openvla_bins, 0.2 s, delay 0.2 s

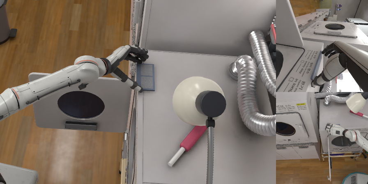R 5 -76 1764, 77 40 50, 3 -80 60, 128, tips 21 -10 177, 29 140 178, 6 138 178, -18 134 173, -39 134 152. Camera 2492, 9 -63 -77

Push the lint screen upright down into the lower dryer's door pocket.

137 127 129 128 128 128 214 128 130 128 128 127 128 128 128 128 128 128 128 128 128 128
